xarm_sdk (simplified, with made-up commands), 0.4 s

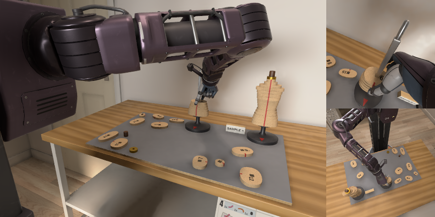R 598 -246 133, 4 37 -93, 99 -13 0, 43, tips 13 1 105, 13 75 106, 5 37 56, -8 34 50, -18 34 45. Base. Camera -207 -421 360, 87 37 -31, 39 -92 -1
arm.set_servo_cartesian([597.8, -246.0, 133.0, -179.8, -21.9, 82.7])
arm.set_gripper_position(449)
arm.move_thumb(12.6, 0.6, 104.7)
arm.move_index(12.6, 74.9, 105.6)
arm.move_middle(5.3, 36.7, 56.2)
arm.move_ring(-8.1, 33.7, 49.8)
arm.move_little(-18.2, 34.1, 44.8)
base.move(0.0, 0.0, 0.0)

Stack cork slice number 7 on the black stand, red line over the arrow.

arm.set_servo_cartesian([594.4, -261.3, 143.8, -179.8, -21.9, 84.2])
arm.set_gripper_position(436)
arm.move_thumb(12.6, 2.6, 104.7)
arm.move_index(12.7, 75.8, 105.5)
arm.move_middle(5.3, 36.7, 61.2)
arm.move_ring(-8.1, 33.4, 55.1)
arm.move_little(-18.0, 33.4, 47.6)
base.move(0.1, 0.0, 0.0)
